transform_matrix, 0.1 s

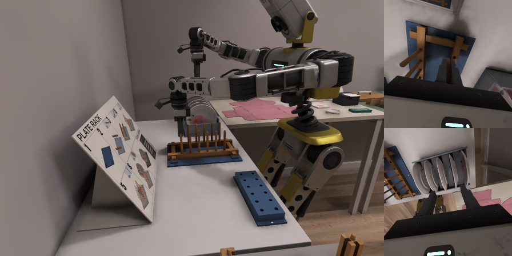R 381 -330 282, 0 0 -100, -9 -100 0, 58. L 520 -36 88, 0 0 -100, -8 -100 0, 8. Base. Camera 627 855 447, -16 -92 -35, -98 19 -3
right matrix: 0.996 -0.087 0.002 0.381 -0.087 -0.996 0.001 -0.330 0.002 -0.001 -1.000 0.282; gripper: 0.058
left matrix: 0.997 -0.082 -0.002 0.520 -0.082 -0.997 -0.001 -0.036 -0.002 0.001 -1.000 0.088; gripper: 0.008
base: 0.000 0.000 0.000

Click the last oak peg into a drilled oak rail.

left matrix: 0.997 -0.082 -0.001 0.520 -0.082 -0.997 -0.002 -0.035 -0.001 0.002 -1.000 0.083; gripper: 0.000
